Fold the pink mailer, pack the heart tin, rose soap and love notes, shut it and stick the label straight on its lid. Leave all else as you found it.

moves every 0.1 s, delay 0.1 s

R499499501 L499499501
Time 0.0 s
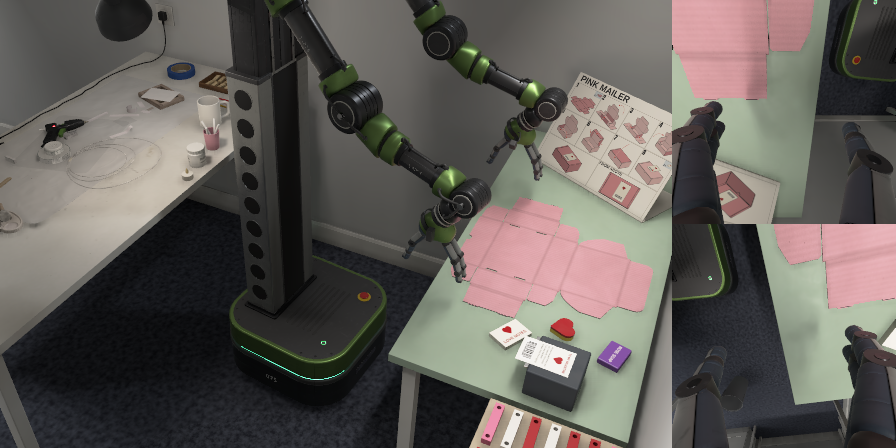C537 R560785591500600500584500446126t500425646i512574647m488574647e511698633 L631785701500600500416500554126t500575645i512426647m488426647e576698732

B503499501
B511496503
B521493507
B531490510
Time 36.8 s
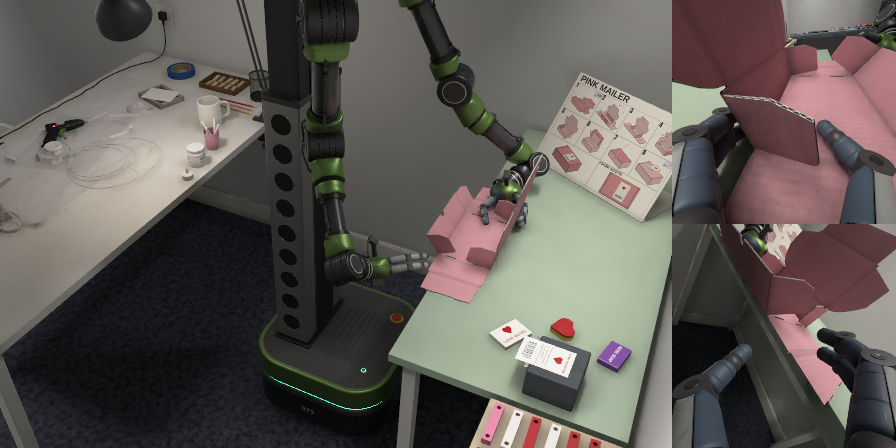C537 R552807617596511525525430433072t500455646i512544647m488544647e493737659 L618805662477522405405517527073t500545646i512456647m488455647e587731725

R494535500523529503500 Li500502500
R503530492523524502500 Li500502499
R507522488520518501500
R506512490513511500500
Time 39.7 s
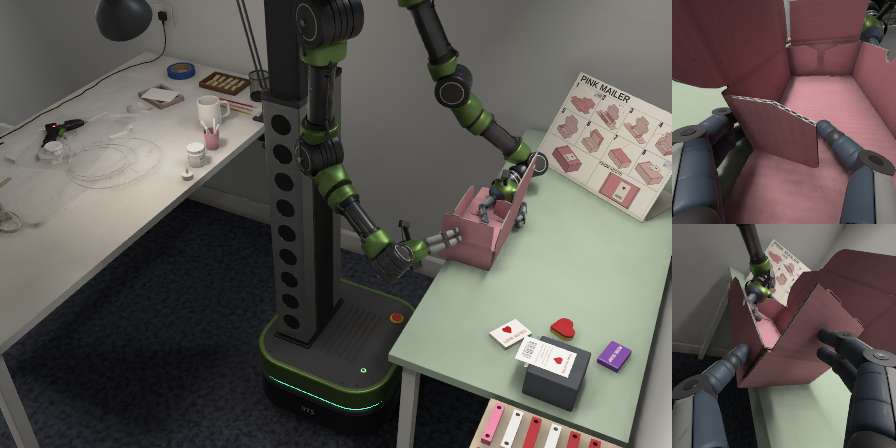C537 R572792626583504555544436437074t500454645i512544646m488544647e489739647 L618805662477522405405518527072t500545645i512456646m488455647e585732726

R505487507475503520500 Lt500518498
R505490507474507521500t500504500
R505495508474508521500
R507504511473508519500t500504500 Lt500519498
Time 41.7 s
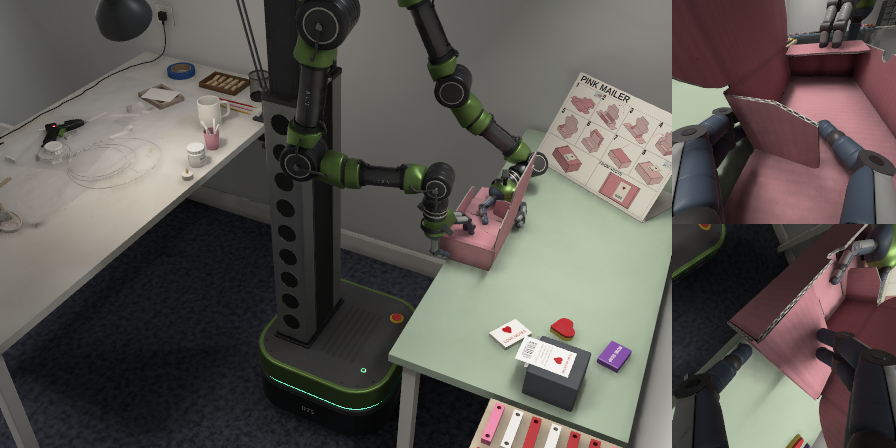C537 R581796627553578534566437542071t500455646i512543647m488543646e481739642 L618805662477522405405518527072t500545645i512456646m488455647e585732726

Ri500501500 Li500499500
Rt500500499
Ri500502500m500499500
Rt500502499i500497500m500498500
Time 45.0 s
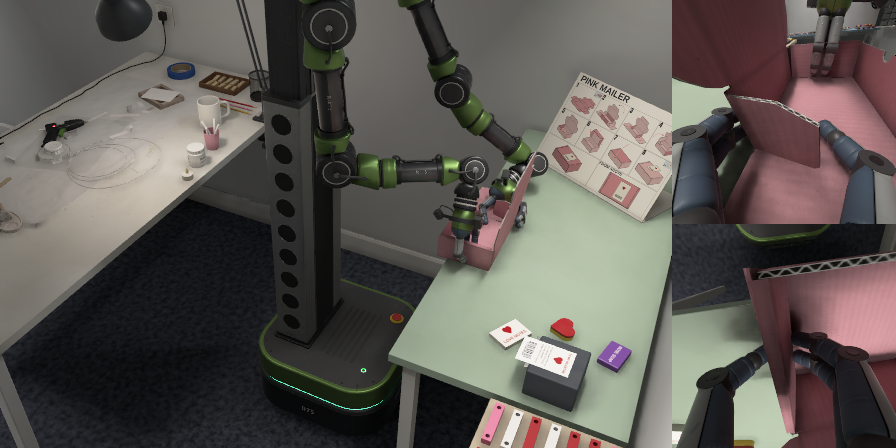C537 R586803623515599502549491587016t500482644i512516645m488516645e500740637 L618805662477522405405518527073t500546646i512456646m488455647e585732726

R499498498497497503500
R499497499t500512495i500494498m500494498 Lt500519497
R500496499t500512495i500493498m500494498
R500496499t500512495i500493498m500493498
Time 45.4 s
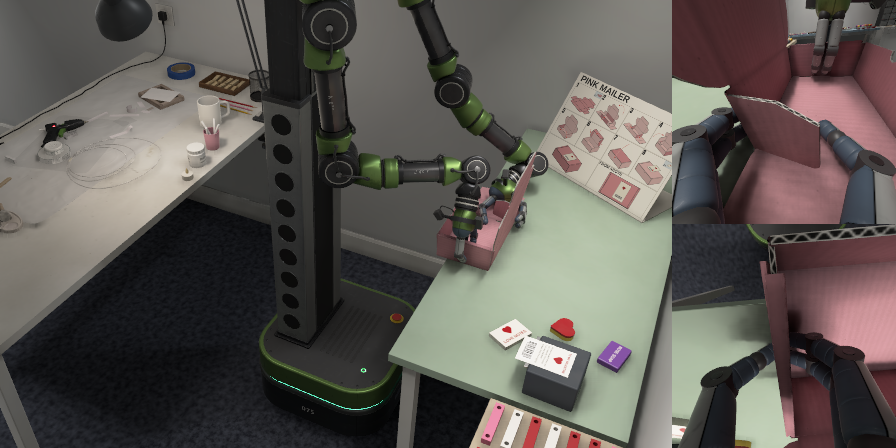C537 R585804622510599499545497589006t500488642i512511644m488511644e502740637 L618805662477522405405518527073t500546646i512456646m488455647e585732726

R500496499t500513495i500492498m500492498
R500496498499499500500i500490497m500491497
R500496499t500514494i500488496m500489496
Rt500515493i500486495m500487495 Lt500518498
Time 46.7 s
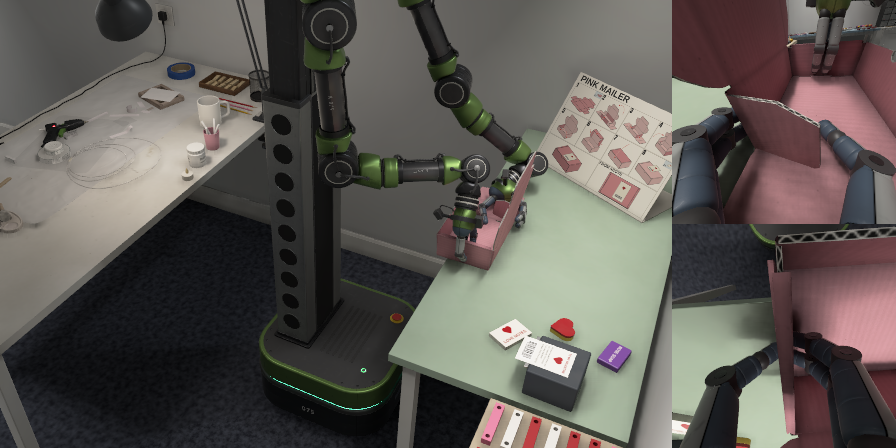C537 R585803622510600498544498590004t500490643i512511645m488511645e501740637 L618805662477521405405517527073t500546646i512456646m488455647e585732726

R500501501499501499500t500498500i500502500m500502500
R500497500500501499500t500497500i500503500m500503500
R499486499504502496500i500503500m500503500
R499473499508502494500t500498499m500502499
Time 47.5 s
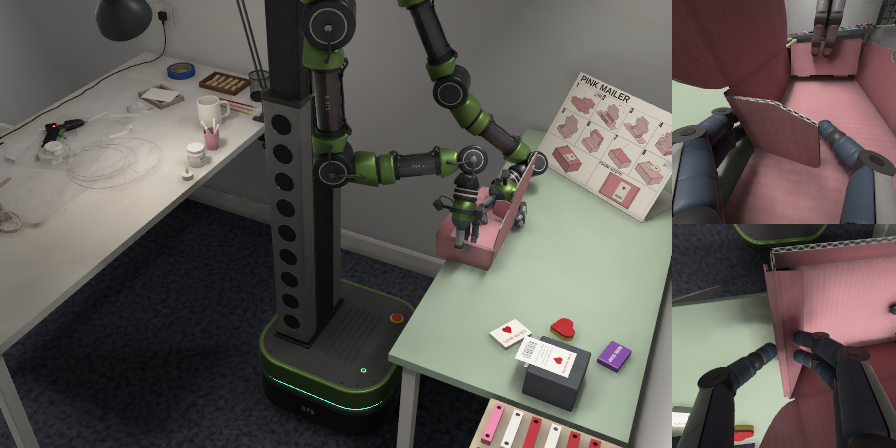C537 R585794622516599506546487588017t500484643i512518646m488517646e498740637 L618805662477522405405518527073t500546646i512456646m488455647e584732726

R493494485t500496502i500501500m500502501
R496505492t500499501i500499500m500500501
R498513498t500496502i500502502m500503502 Li500502500
R498516500i500502502m500502501
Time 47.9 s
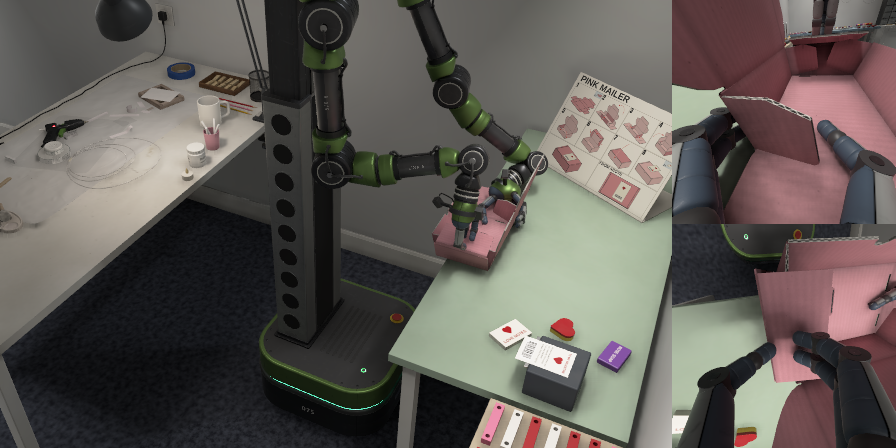C537 R583787617515597520545475586018t500482644i512518645m488517646e499740637 L617805662477522405405518527074t500546646i512454646m488455647e584732726

Lt500515498
Ri500502503
Rm500502502 Li500503501
Ri500501504
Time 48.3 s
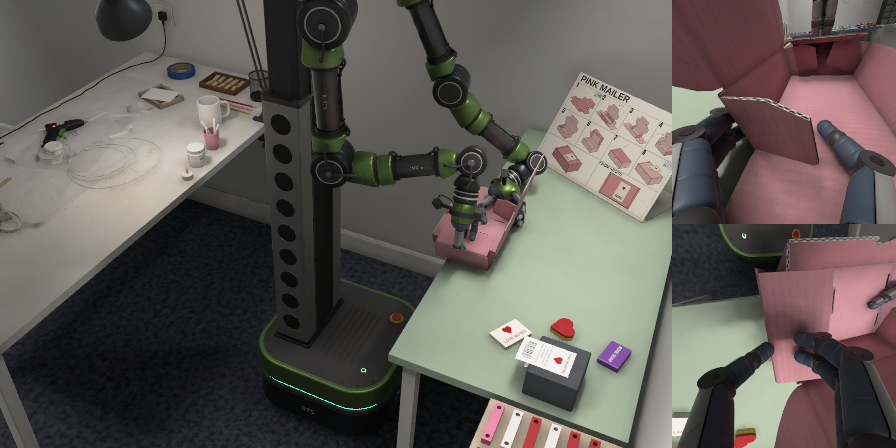C537 R583788617516596521545474586021t500480645i512519644m488518645e499740637 L617805662477522405405518527074t500546645i512454646m488455647e584732726

hold
R499515501i500501505m500502503 Lt500515499i500504500
hold
hold
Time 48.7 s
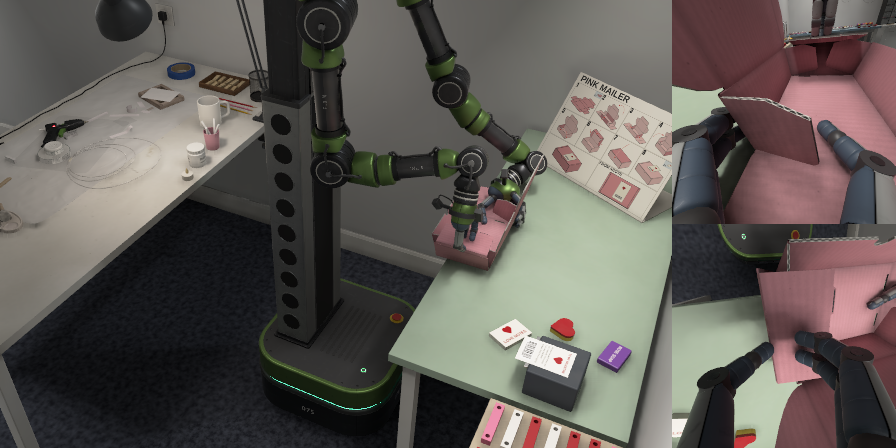C537 R583788617516596522544473586023t500480645i512520645m488520646e499740637 L617805662477522405405518527074t500546645i512455647m488455647e584732726

Lt500514499
R498516500
R498517500i500494501m500496499 Lt500502500i500503500m500502500
R498514500i500491500m500495499 Lt500494500i500504500m500505500
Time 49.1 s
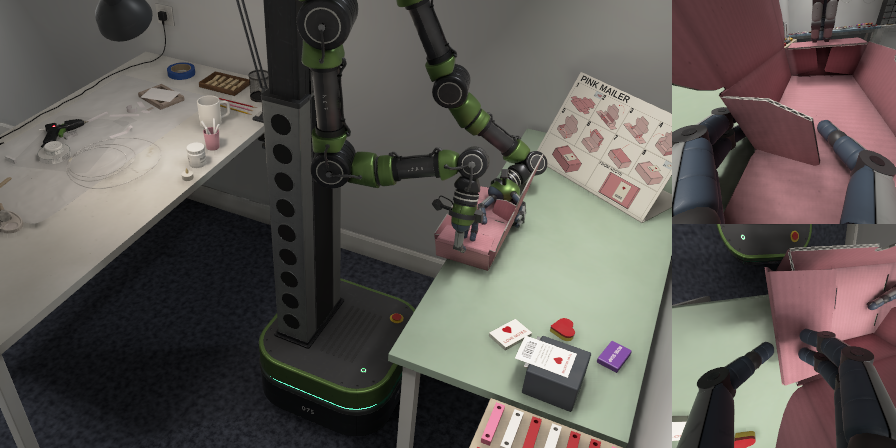C537 R583788618516596522544473585027t500480645i512526649m488523648e499740637 L617805662477522405405518527074t500546645i512455647m488455647e584732726

Ri500489499m500494498 Lt500492499i500505499m500506499
Ri500487498m500493498 Lt500495500i500504500m500503500
Ri500486498m500492498 Lm500502500
Ri500485497m500492498 Lt500499500i500504500m500501500
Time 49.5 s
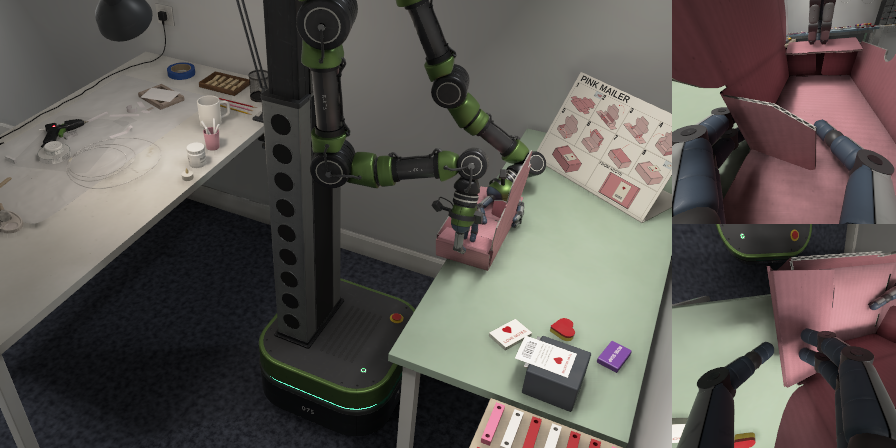C537 R583789618516596522544473585028t500480645i512527649m488524648e499740637 L616805662477522405405518527067t500542645i512455647m488459647e583732726

Ri500484497m500492498 Li500503500m500501500
R498512499i500484497m500492498 Lt500501500m500499500
Ri500485497
Li500502500
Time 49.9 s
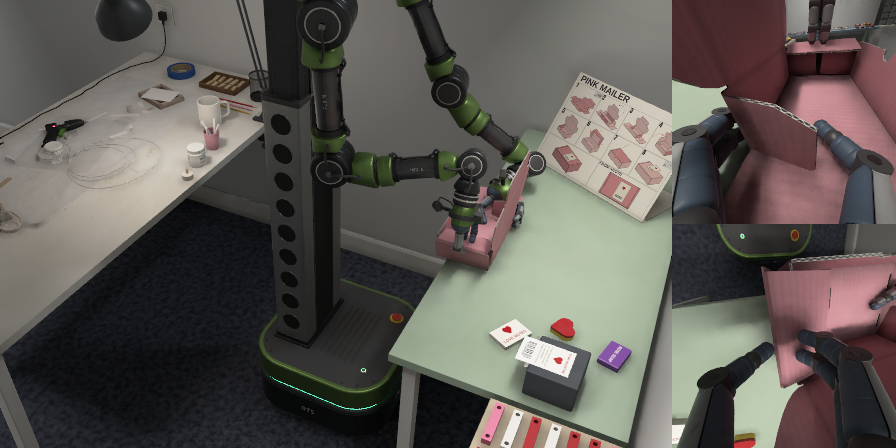C537 R583790618516596522545473585024t500480645i512523648m488520647e499740637 L616805662477522405406518527067t500542645i512455647m488459647e583732726

Ri500484496
Ri500484496 Lt500501500
R498508499500501500500t500491500i500492497m500504499
R498503500504501497500t500485500i500500498m500512499 L500506500501500496500
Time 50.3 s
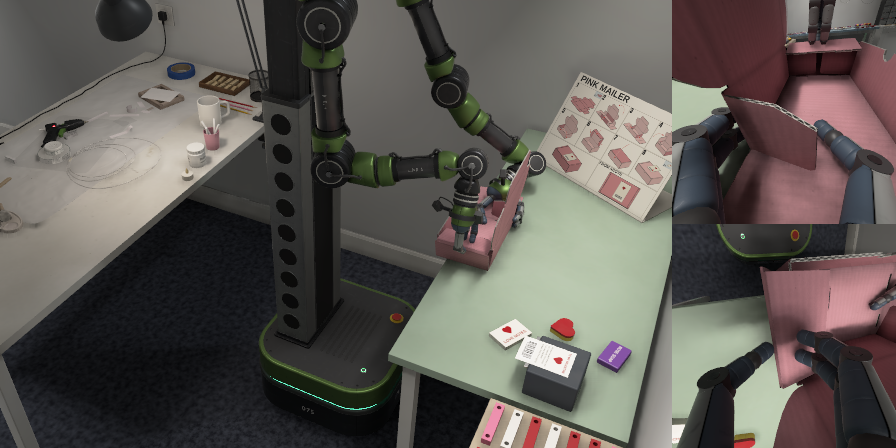C537 R584790618516596522545473585023t500480645i512522647m488519646e499740637 L616805662477522405406518527068t500542645i512455647m488459647e583732726

R498502502508502493500i500502499m500515500 L500506500501500495500
R499502505511502490500t500493500i500504499 L500505500500499494500t500501500
R499504509513502487500i500506500m500505501 L500505500500499493500m500499500
R499506512514502486500i500507500 L500505500500499493500
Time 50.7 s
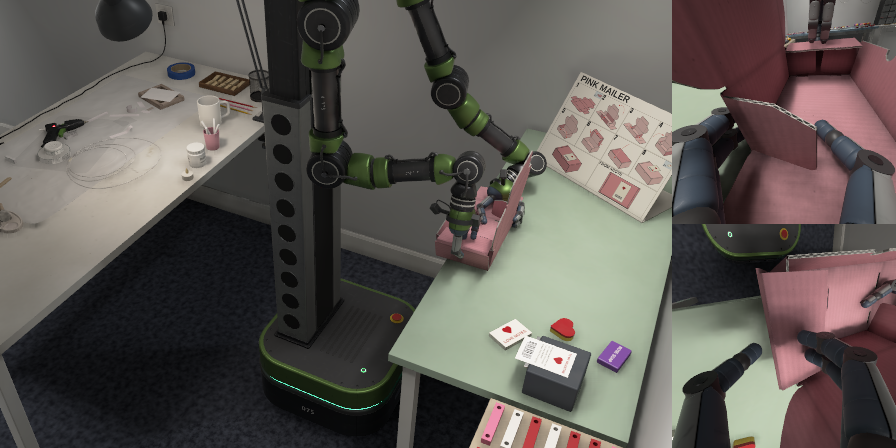C537 R583790618522593529544463582045t500466646i512524645m488532646e496740638 L616805662477522405406519528069t500543645i512455647m488459647e582733726

R498507513512503487500i500507501 L500505500500499493500
R498507512510503489500i500506501 L500505500500499493500
R498506512506503491500i500505501
R498506511503503492500 L500506500
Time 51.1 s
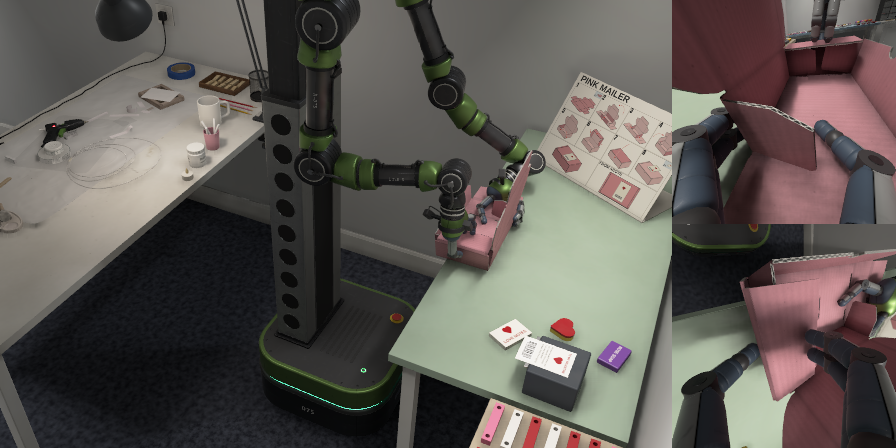C537 R583792623537583542540446574051t500465646i512532646m488533647e488740640 L616804662478522405406522527069t500543645i512455647m488458647e581734727

R497505509501503494500t500501500i500502500
R497504507499503497500i500500501 L500506500500499496500
R497503505498502499500t500502500i500499500
Ri500498500
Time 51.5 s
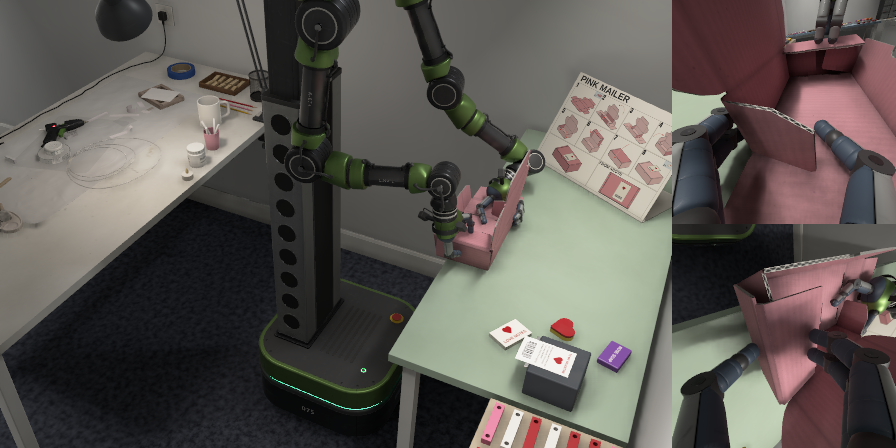C537 R583793625544579542538441571053t500464646i512535647m488533647e483739642 L616804662478522405407523527069t500543645i512455647m488458647e580734727

hold
hold
R500503503494500503500t500501500i500499500m500496500
R501505506487500507500m500493500
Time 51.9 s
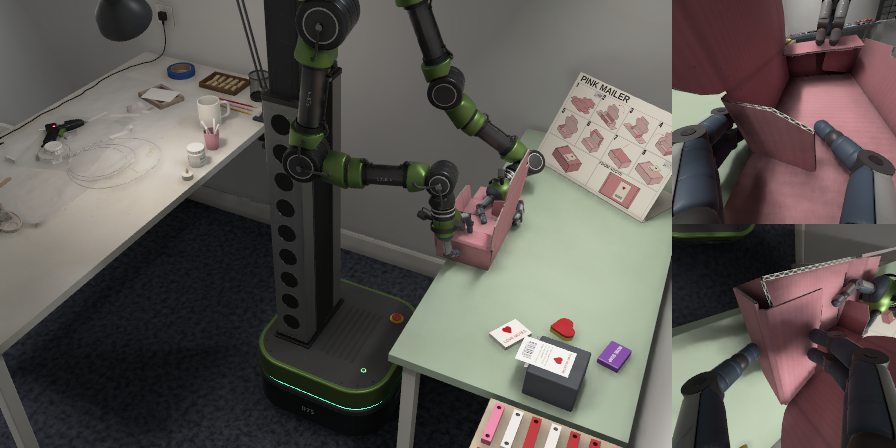C537 R582794626545580540538442572053t500465646i512535647m488533647e482739642 L616804662478521405407523527069t500542645i512455647m488458647e580734727

R501508507480500511500t500506499i500494499m500496499
R500510505476500513500
R498512504476500513500
R497516503477500513500i500494500
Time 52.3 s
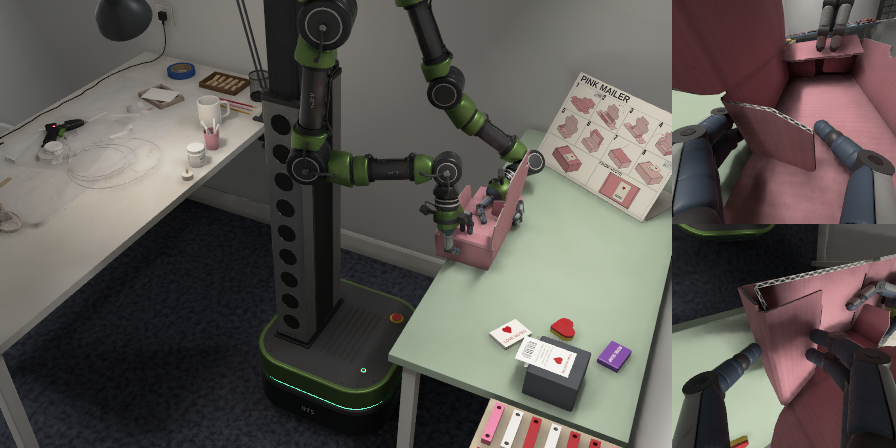C537 R583794627538589525543459581049t500468645i512536646m488531646e484739639 L616804662478521405407524527069t500542645i512454647m488458647e580734727

R496519501481500512500
R496521499484500510500
R495522498
R495522498491500507500
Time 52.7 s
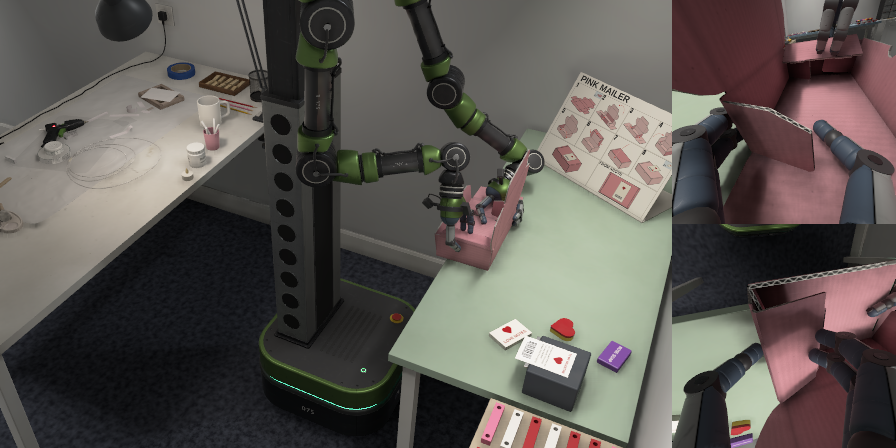C537 R583794628530595508546479586053t500469645i512542644m488535645e489739637 L616804663478521405407524527069t500542645i512454647m488458647e581733727

hold
hold
hold
R496511498497500503500
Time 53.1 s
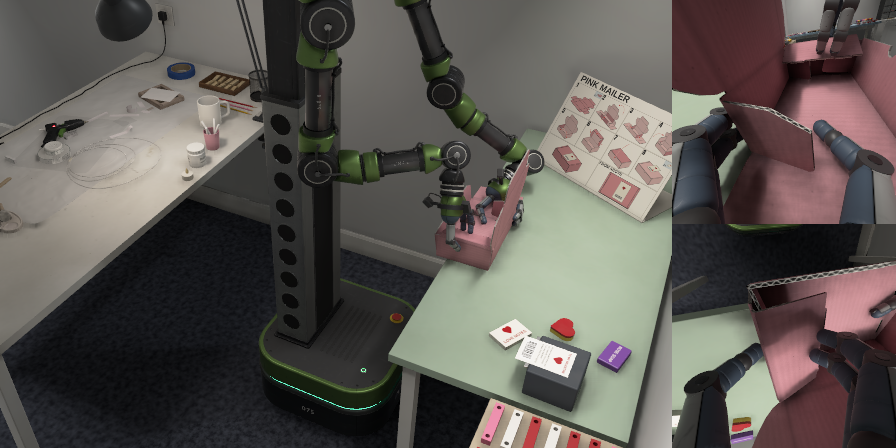C537 R583794628529595506546481587053t500469645i512543644m488535644e489740637 L616804663478521405407524527069t500541645i512454647m488458647e581734727

R498501498501500500500
R498498497507500497500
R498496496512499495500
R498495494516499493500
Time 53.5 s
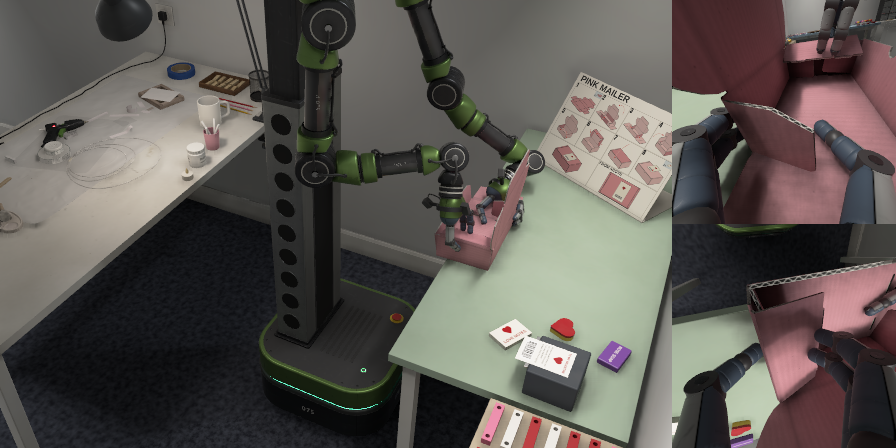C537 R583793628532594512546473585050t500469645i512540646m488532646e487740637 L616804662478521405407523527069t500542645i512454647m488458647e580734727

R498494494517499492500
R499495496514500493500t500504499i500494499m500497500
R500496497510500495500i500496500
R500498499506500497500t500503500m500499500
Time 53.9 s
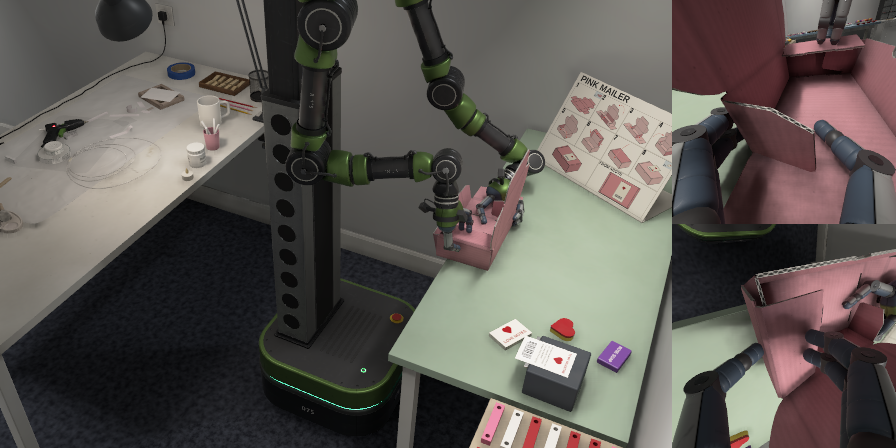C537 R582792626539588528542456579044t500469645i512531646m488528646e483739640 L616804662478521405407524527069t500542645i512454647m488458647e580734727

Rt500502500
Rt500501500
R500500500i500501500
hold
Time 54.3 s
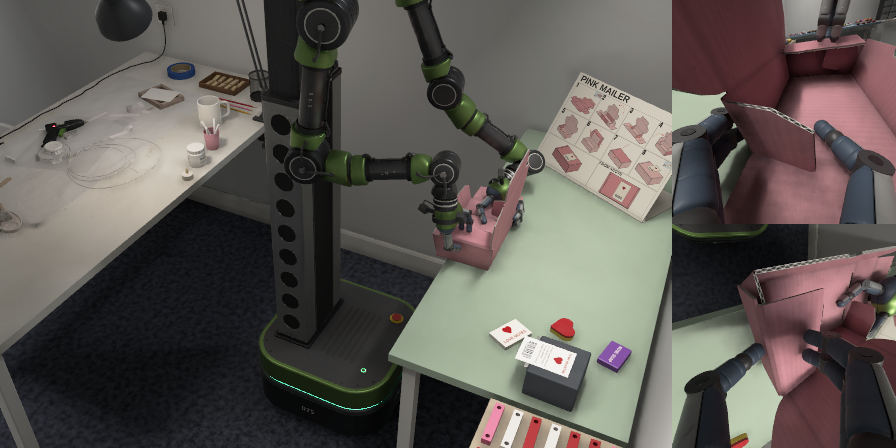C537 R582791626541585533541450577041t500470645i512529646m488527646e483739641 L616804662478521405407524527069t500542645i512454647m488458647e580734727

Rt500500501m500501500
hold
Rm500501501
Rt500501500
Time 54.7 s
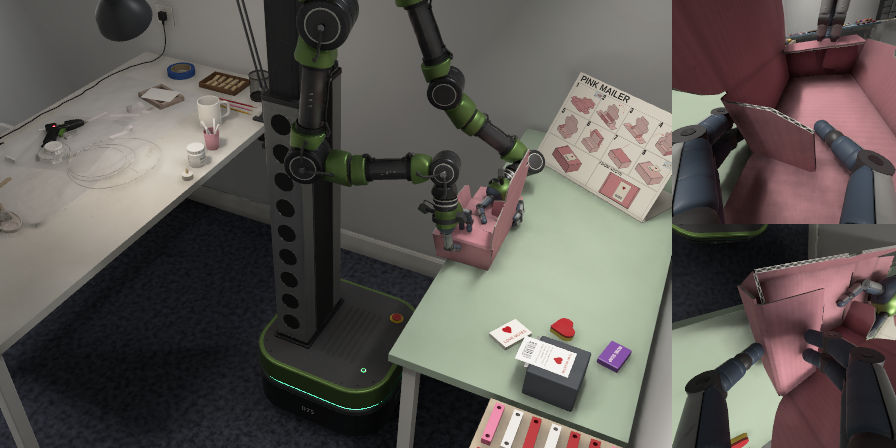C537 R582791626541585533541451577043t500469646i512530646m488528646e483739641 L616804662478521405407524527069t500542645i512454647m488458647e580734727

hold
R500503500
R500506500
R500508500
R499509500
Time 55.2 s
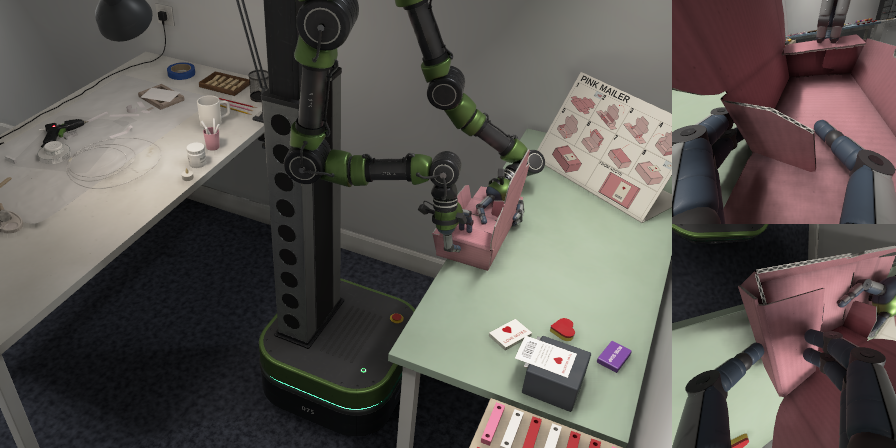C537 R582792626541585533541450577043t500469646i512531646m488528647e483739641 L616804662478521405407523527069t500542645i512454647m488458647e580734727

R499509500
R499509500
R499509501t500495500i500503501m500506500
R499509501
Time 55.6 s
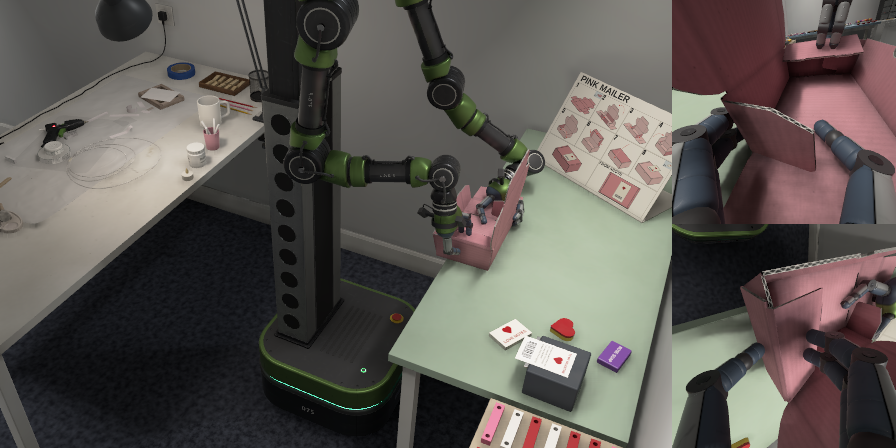C537 R582794626541585533541450577044t500469646i512532646m488529647e482739641 L616804662478521405407523527069t500542645i512454647m488458647e580734727

Rm500506500
Rm500504500
hold
R500500500500500500500m500499500 L500500500500500500500
Ri500497500
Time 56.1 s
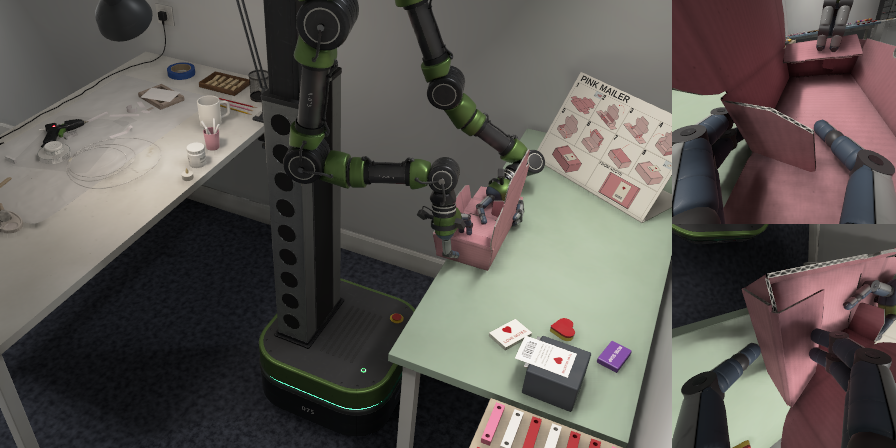C537 R582795626542585533541450576055t500465646i512537647m488536647e482739641 L616804662478521405407524527069t500542645i512454647m488458647e580734727

Ri500496500
hold
Ri500496500
Ri500495500
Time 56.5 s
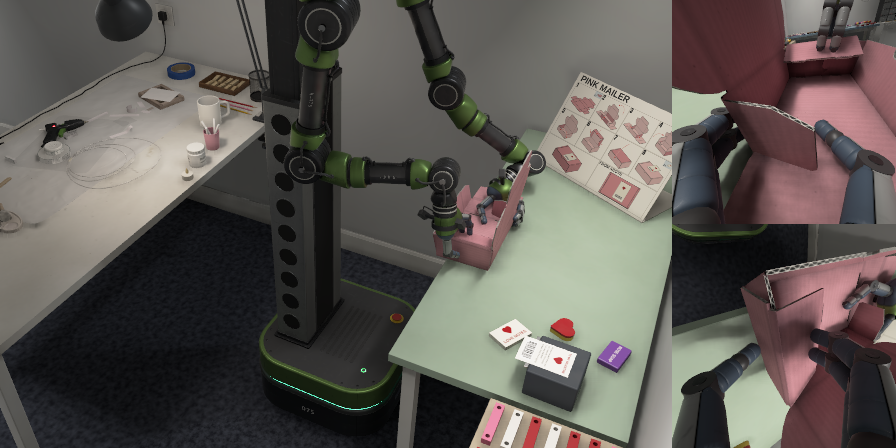C537 R582795626542584534540449576054t500465646i512536647m488535647e482739641 L616804662477521405406522527070t500543645i512455647m488458647e580734727

hold
R499503501 L500501500500500498500
R499505501499500501500i500495500 L499503501500499497500
R498507501498500501500 L499504501501499495500
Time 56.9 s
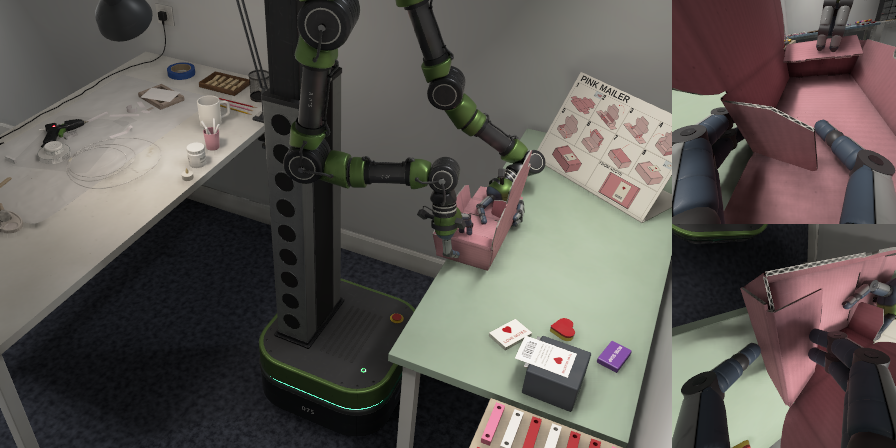C537 R582795626542584534540449576053t500465646i512535647m488534647e482739641 L616804662478521405407523527070t500543645i512455647m488458647e580734727

R498508501 L499506501501499495500
R499499500500500500500 L500500500500500500500
R499498500500500501500i500493500
hold
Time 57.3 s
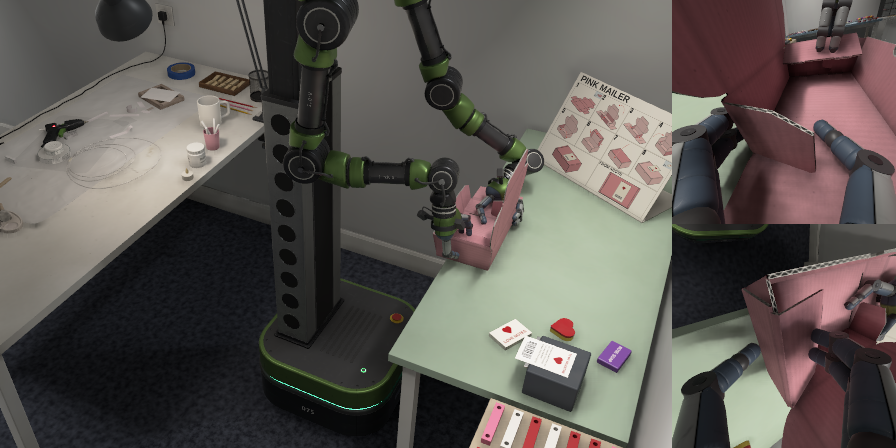C537 R582796626542585533541450576054t500465646i512537647m488535647e482739641 L616804663478521405407525527069t500542645i512454647m488458647e579734727

R499500501i500494500
L499499500500500499500
hold
R497501501499501500500t500494500i500501500m500505500 L498501500500500499500
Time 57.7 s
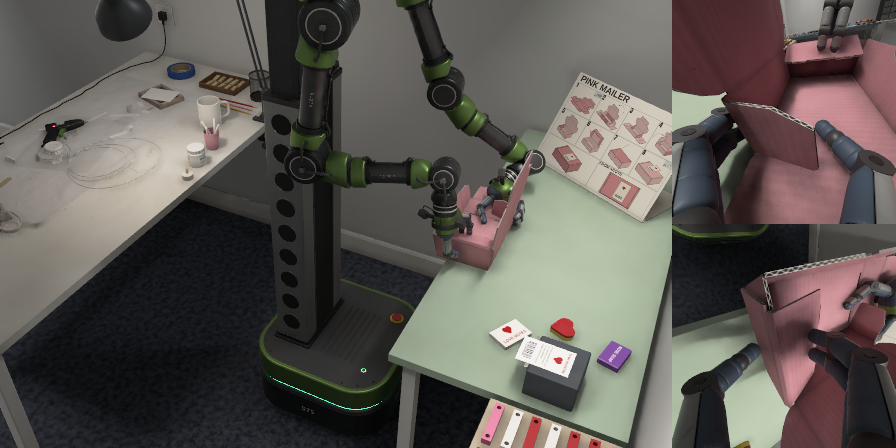C537 R582795626541585533541450576052t500465646i512534647m488534647e482739641 L616804662478521405407523527070t500544645i512455647m488458647e580734727

R494502501501506501500t500490500i500507500m500510500 L498505501500500497500
R491502502504513501500i500509500 L498507501501500496500
R488502503508521501500i500508500 L498507501501499496500
R485502504510525501500i500506500
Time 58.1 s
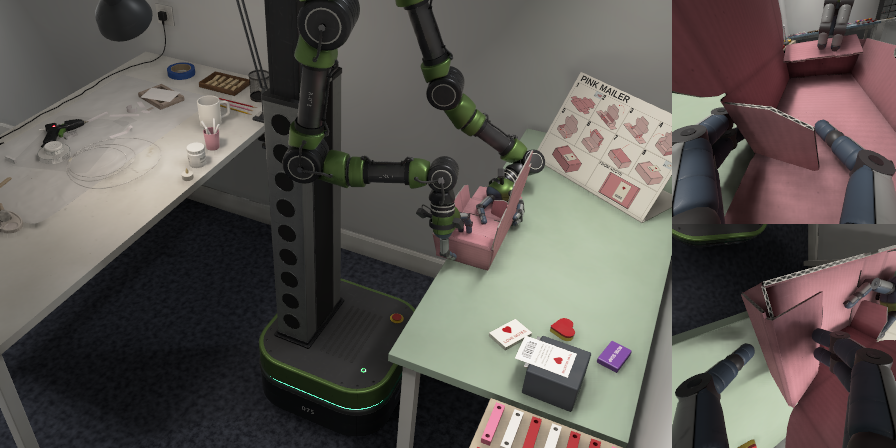C537 R581795626543585532546449573067t500457646i512540647m488542647e481738641 L616804662478521405407525527069t500543645i512455647m488458647e579734727

R481501506509526502500
R477500508506523502500
R474499511502519502500
R475498513500517502500i500499500 L500507500
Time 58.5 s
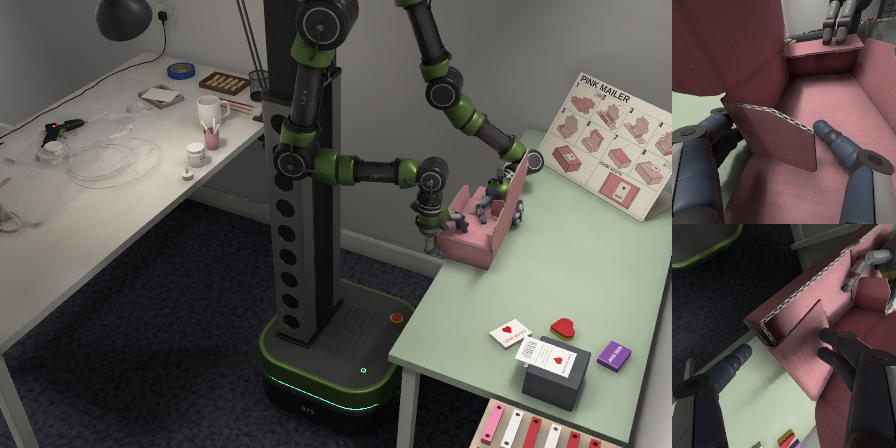C537 R575796628550582527565444551074t500455646i512546647m488545647e475737643 L616804663478521405407524526068t500541645i512454647m488458647e579734727

R483499513503521501500i500498500
R493500512508526500500m500498500
R502500510513529501500
R508499507516528504500
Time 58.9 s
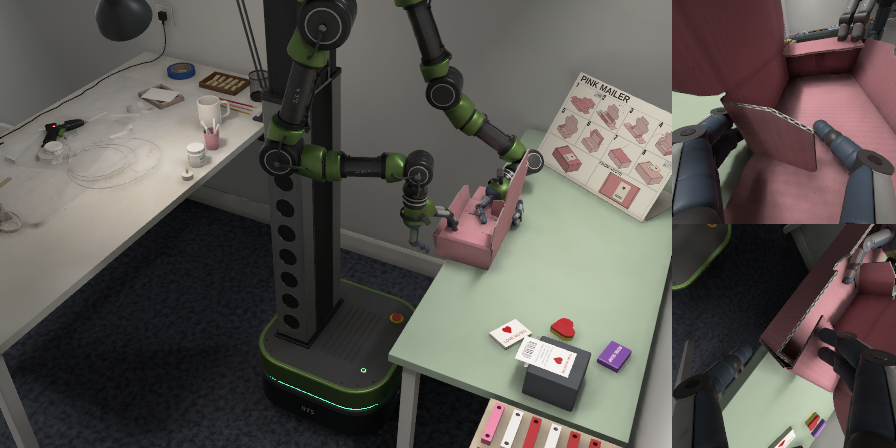C537 R568795632554582518574444536073t500455646i512545647m488545647e466735642 L616804663478521405407524526068t500541645i512454647m488458647e580734727

R511497503519525508500m500498500
R512496500519520510500
R511497498514512508500
R511499497m500498500
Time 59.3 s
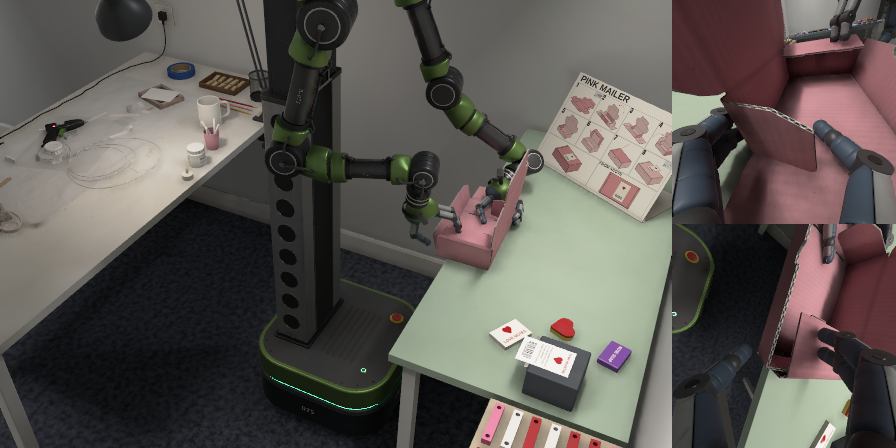C537 R570794634555582515583444500073t500455646i512544647m488545646e472736643 L616804663478521405407524526068t500541645i512454647m488458647e580734727

R510500498
R509501497
R509501498
R508501498m500498501
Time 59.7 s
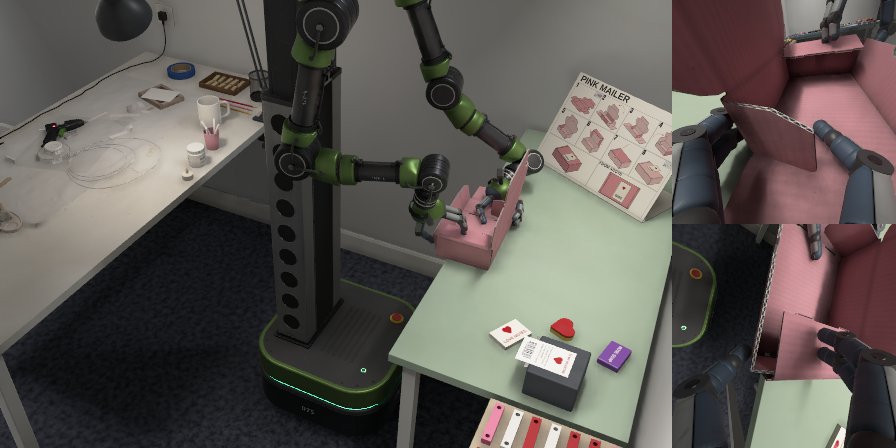C537 R574794633552583519585449488073t500455646i512544647m488545646e477738642 L616804663478521405407524526068t500541645i512454647m488458647e580734727

R507500498
hold
Ri500499500m500498500
Rt500508500i500495500m500496500
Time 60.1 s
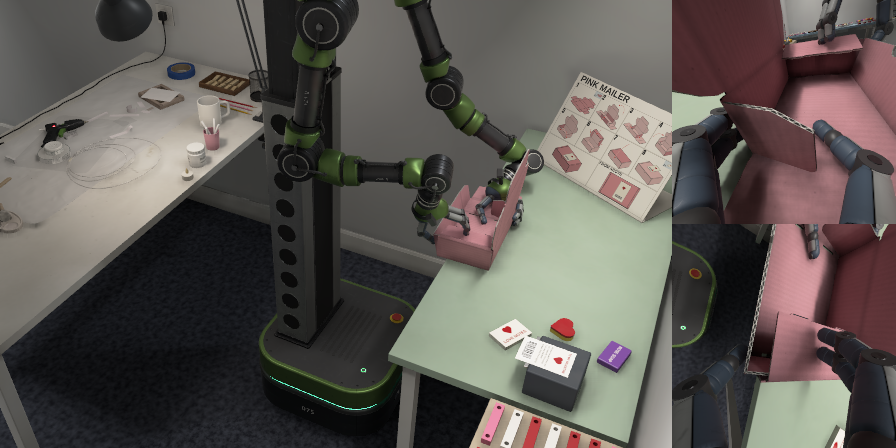C537 R575793633552583519586450488075t500452645i512544647m488544647e479738642 L616804663478521405407524526068t500541645i512454647m488458647e580734727

Rt500513499i500492499m500492499
R502501500t500514499i500492499m500491499
R496501501499498499500t500511500i500496500m500492500
R487502503497496498500t500506500i500501500m500495500
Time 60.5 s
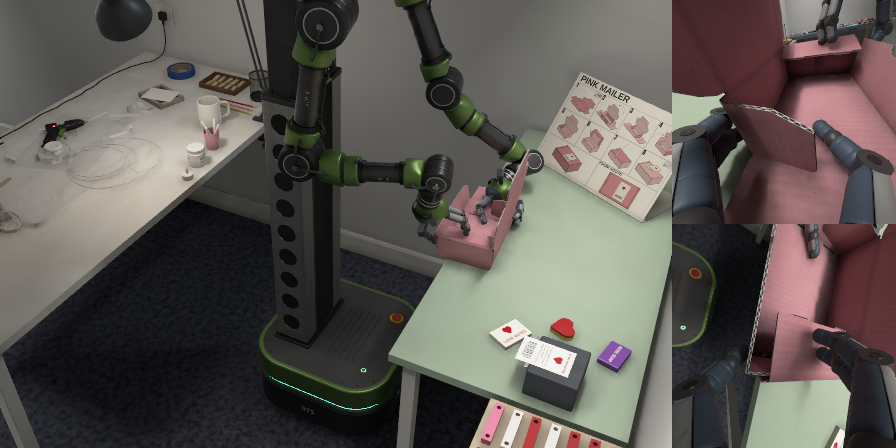C537 R576794633552584519586450488069t500454645i512538646m488543647e479738642 L616804663479521405407524526068t500541645i512454647m488458647e579734727

R483503503491490495500t500503500i500504500m500497500
R483505501485484492500t500499500i500505500m500498500
R487505499482478491500t500495500i500506500m500502500
R492504496481474492500t500496500
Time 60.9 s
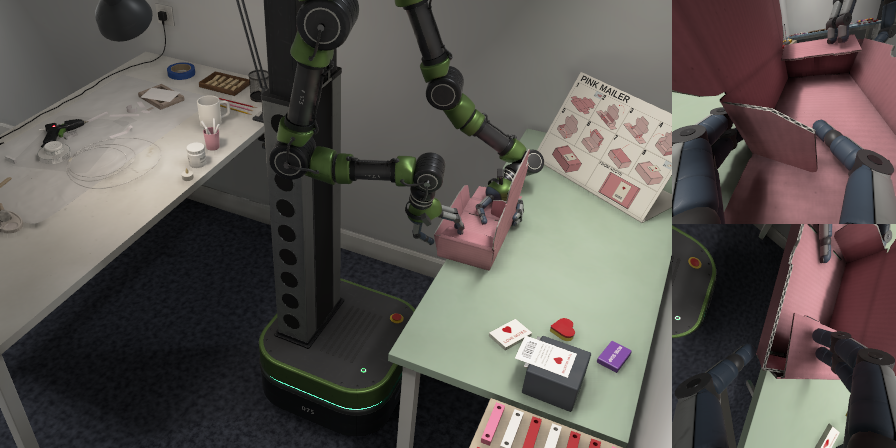C537 R571794634554582517584445501066t500459645i512540646m488543647e472736643 L616804663479521405407524526068t500541645i512454647m488458647e579734727

R497502496486478496500
R499501497492486498500
hold
hold
